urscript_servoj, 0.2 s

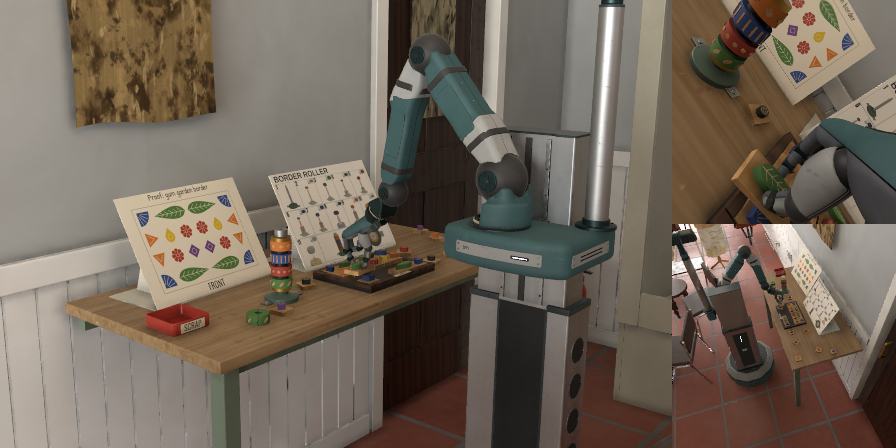R joints 95 33 135 -26 -17, 24 -439 77, -18 -3 -98, 14 -99 0, 9, tips 15 30 124, 15 63 125, 7 45 65. Torso joints 736. Base. Camera 1671 917 674, -73 -64 -23, -66 75 0
servoj([1.6623, 0.5725, 2.3620, -0.4595, -0.2969])
rq_move(231)
set_thumb([0.015, 0.030, 0.124])
set_index([0.015, 0.063, 0.125])
set_middle([0.007, 0.045, 0.065])
set_torso([0.736])
set_base([0.000, 0.000, 0.0000])

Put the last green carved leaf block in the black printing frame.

servoj([1.7957, 0.5746, 2.3629, -0.4692, -0.3093])
rq_move(255)
set_thumb([0.016, 0.038, 0.122])
set_index([0.016, 0.055, 0.123])
set_middle([0.007, 0.045, 0.064])
set_base([0.000, 0.000, 0.0002])
